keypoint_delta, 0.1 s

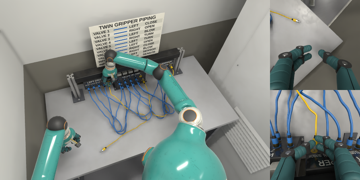R -147 995 750, -12 99 -8, -91 -14 -39, 0, tips 0 -7 143, 12 7 145, -12 10 146. L -290 926 316, -1 100 0, -55 0 -83, 15, tips 0 17 146, 12 -16 146, -12 -15 147. Base. Camera 1128, 2 82 58, 100 -2 0

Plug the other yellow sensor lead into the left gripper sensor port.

R498500508500500502499500502t500503499i500496498m500495498 L499501502501499499501499499t500501500i500499500m500500500 B500500500
